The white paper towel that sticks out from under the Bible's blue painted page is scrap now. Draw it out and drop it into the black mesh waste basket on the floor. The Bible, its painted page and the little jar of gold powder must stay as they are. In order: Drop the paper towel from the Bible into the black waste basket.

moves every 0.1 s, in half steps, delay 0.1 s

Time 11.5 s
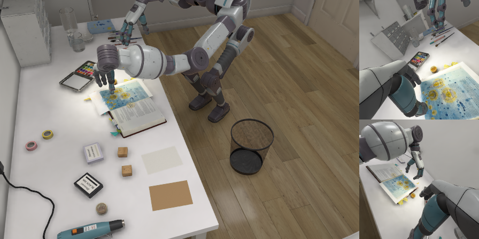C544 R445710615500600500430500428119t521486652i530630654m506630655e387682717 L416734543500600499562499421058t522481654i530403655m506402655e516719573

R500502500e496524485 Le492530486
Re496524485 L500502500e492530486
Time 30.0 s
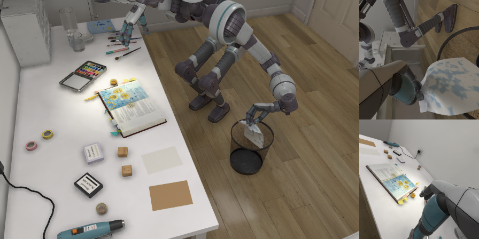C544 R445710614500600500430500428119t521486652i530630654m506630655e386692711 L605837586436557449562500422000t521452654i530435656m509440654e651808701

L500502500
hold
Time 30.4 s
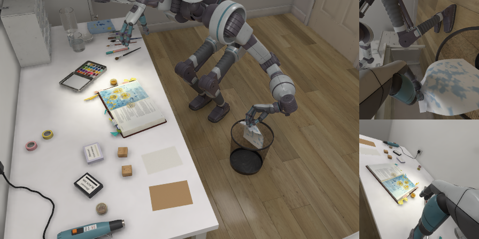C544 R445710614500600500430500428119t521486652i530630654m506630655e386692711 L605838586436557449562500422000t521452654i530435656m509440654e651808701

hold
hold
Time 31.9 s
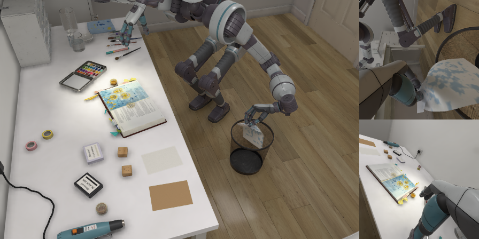C544 R445710614500600500430500428119t521486652i530630654m506630655e386692711 L605838586436558449562500422032t522465655i530415657m506412657e651808701

L500490500t500522498i500482497m500484497
L502484503
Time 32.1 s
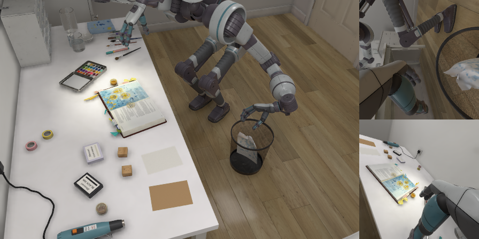C544 R445710614500600500430500428119t521486652i530630654m506630655e386692711 L605837586436558449562500422083t521493654i530389655m506391656e651808701

L506476505
L512460509m500499500
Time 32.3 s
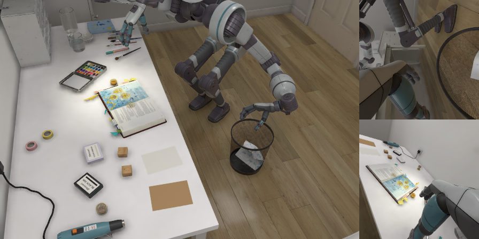C544 R445710614500600500430500428119t521486652i530630654m506630655e386692711 L605835587436558449562500422089t521497653i530387654m506388655e652808701

L517444512
L521430517
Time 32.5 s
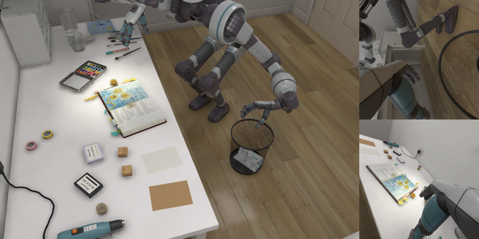C544 R445710614500600500430500428119t521486652i530630654m506630655e386692711 L607830588436558449563500422090t522498653i530387654m506387654e654805702

L522422519
L519424515
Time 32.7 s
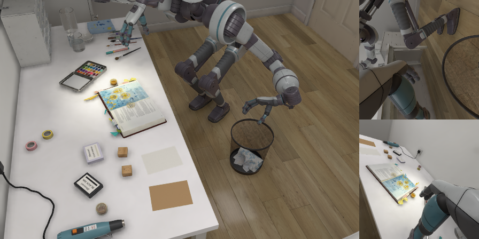C544 R445710614500600500430500428119t521486652i530630654m506630655e386692711 L608824589436558449563500422090t522498653i530387654m506387654e655803703

L518436514
L513454510
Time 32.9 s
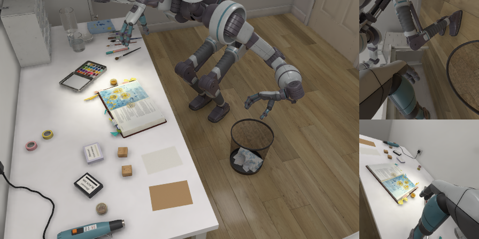C544 R444710615500600500430500428119t521486652i530630654m506630655e386692711 L611814591437558449563500422090t522498653i530386654m506387654e659799704

L508470507
L504484502
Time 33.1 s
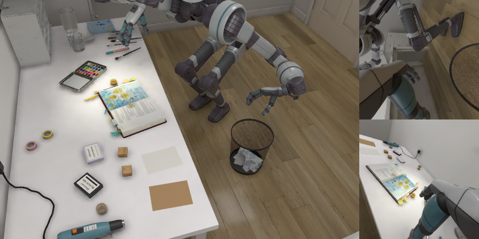C544 R445710615500600500430500428119t521486652i530630654m506630655e386692711 L612810592437558449563500422090t522498653i530386654m506387654e660798704

hold
L500500500
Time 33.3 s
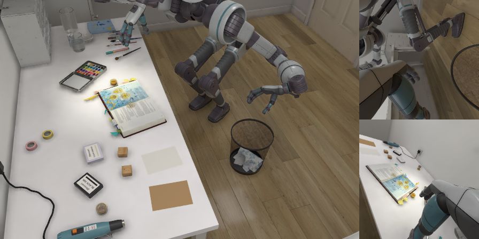C544 R445710614500600500430500428119t521486652i530630654m506630655e386692711 L613808593436558449562500422090t522498653i530386654m506387654e660797704

hold
hold
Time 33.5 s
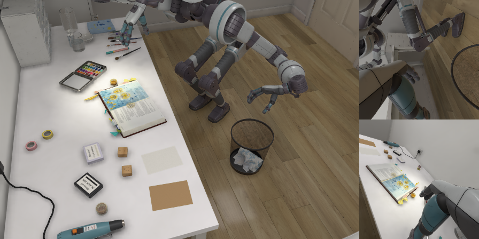C544 R445710614500600500430500428119t521486652i530630654m506630655e386692711 L613808593436558449562500422090t522498653i530387654m506387654e660798704

hold
hold
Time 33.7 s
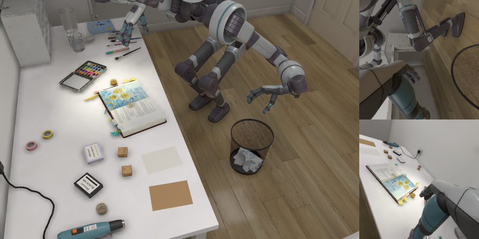C544 R445710614500600500430500428119t521486652i530630654m506630655e386692711 L613808593436557449562500422090t522498653i530386654m506387654e660798704

hold
hold
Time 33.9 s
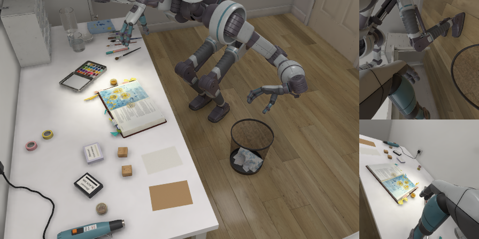C544 R445710614500600500430500428119t521486652i530630654m506630655e386692711 L613808593436557449562500422090t522498653i530386654m506387654e660798704

hold
hold
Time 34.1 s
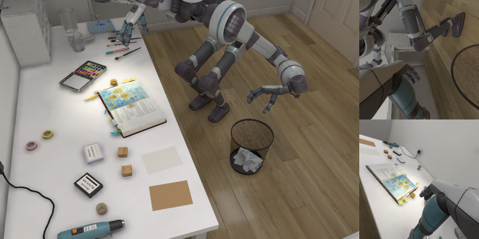C544 R445710614500600500430500428119t521486652i530630654m506630655e386692711 L613808593436557449562500422090t522498653i530386654m506387654e660798704

done
